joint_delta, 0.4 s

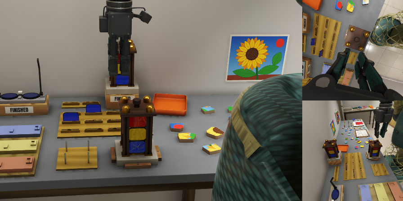R joints 150 -8 55 92 159 66 154, 560 274 1067, -1 0 -100, -100 2 1, 25. Torso joints 481. Base. Camera -481 383 1426, 90 -17 -40, -17 -98 3

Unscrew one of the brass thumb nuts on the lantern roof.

R479508481506476482690500 B500500500
